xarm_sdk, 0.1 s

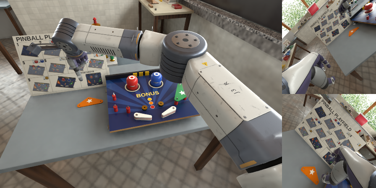R 669 135 977, 0 0 -100, 97 23 0, 34, tips 15 13 124, 15 81 125, 7 43 74, -10 40 66, -21 39 59. L 379 443 1007, 0 0 -100, -99 10 0, 18, tips 15 -24 124, 15 -70 125, 6 -44 74, -10 -40 66, -21 -39 59. Base. Head -13 44. Camera 130 -18 1330, 70 -16 -70, -22 -98 0
right.set_servo_cartesian([668.8, 134.8, 977.3, 179.9, 0.0, 103.3])
right.set_gripper_position(302)
right.move_thumb(15.0, 12.8, 124.2)
right.move_index(15.0, 80.7, 125.2)
right.move_middle(6.6, 43.1, 74.5)
right.move_ring(-10.0, 40.3, 66.0)
right.move_little(-21.3, 39.1, 59.3)
left.set_servo_cartesian([379.0, 443.4, 1007.0, -180.0, 0.1, -95.9])
left.set_gripper_position(162)
left.move_thumb(14.8, -23.6, 124.2)
left.move_index(15.3, -70.0, 125.5)
left.move_middle(6.3, -43.9, 73.8)
left.move_ring(-9.5, -40.0, 66.1)
left.move_little(-21.2, -38.6, 59.2)
base.move(0.0, 0.0, 0.0)
head.move(-12.7, 44.0)

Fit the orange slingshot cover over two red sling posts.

right.set_servo_cartesian([668.7, 134.8, 977.3, 180.2, -0.1, 103.4])
right.set_gripper_position(307)
right.move_thumb(14.8, 12.7, 124.3)
right.move_index(14.9, 80.0, 125.2)
right.move_middle(6.6, 43.1, 74.6)
right.move_little(-20.4, 39.2, 59.5)
left.set_servo_cartesian([379.1, 443.2, 1007.2, -180.0, 0.1, -95.9])
left.set_gripper_position(159)
left.move_thumb(14.7, -23.7, 124.2)
left.move_index(14.6, -69.9, 125.5)
left.move_middle(6.2, -44.0, 74.1)
left.move_ring(-9.6, -40.0, 66.2)
left.move_little(-20.7, -38.7, 58.6)
base.move(0.0, -0.2, 0.0)
